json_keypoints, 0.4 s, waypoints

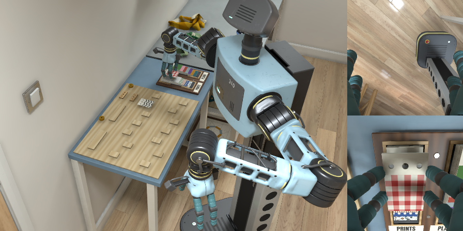R 90 -646 66, 0 0 -100, -66 -75 0, 45, tips 18 -30 131, 19 31 131, -19 31 131, -19 -30 131. L 384 369 397, 0 0 -100, 0 -100 0, 112, tips 19 66 131, 19 -66 131, -19 -66 131, -19 66 131. Base. Camera 676 936 1288, -27 -69 -67, -94 35 2
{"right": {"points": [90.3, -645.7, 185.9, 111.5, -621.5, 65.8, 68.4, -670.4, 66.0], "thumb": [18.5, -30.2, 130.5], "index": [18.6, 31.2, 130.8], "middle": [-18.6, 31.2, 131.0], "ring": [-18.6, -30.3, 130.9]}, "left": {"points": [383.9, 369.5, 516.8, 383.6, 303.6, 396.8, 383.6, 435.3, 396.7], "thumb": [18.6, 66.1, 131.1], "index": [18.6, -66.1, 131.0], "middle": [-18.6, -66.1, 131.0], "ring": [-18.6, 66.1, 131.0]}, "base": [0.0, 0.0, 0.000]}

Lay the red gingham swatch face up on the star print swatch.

{"right": {"points": [90.1, -646.1, 176.9, 106.5, -627.3, 56.9, 73.0, -665.4, 57.0], "thumb": [18.5, -18.1, 127.9], "index": [18.6, 11.0, 126.0], "middle": [-18.6, 11.8, 126.1], "ring": [-18.6, -10.7, 126.0]}, "left": {"points": [383.8, 369.4, 516.8, 383.6, 303.4, 396.9, 383.6, 435.1, 396.7]}, "base": [0.0, 0.2, 0.000]}
